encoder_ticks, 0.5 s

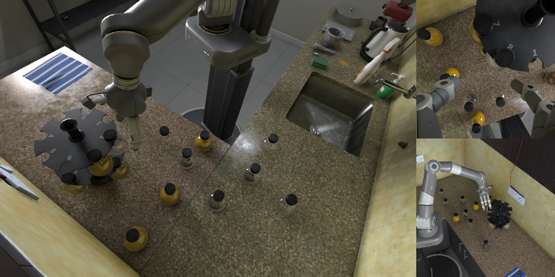R joints -75 42 -62 101 25 60 76, 587 268 289, 20 -1 -98, -6 -100 0, 92, tips 0 -59 176, 30 123 158, 0 56 178, -30 123 158. Torso joints 871. Camera 659 682 840, -39 -39 -83, -80 59 10
1199,2529,1344,3195,2329,2734,2917,92,0,-59,176,30,123,158,0,56,178,-30,123,158,871

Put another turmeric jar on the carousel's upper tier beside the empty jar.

1126,2542,1437,3211,2370,2650,2875,92,0,-59,176,30,124,157,0,57,178,-30,124,157,871
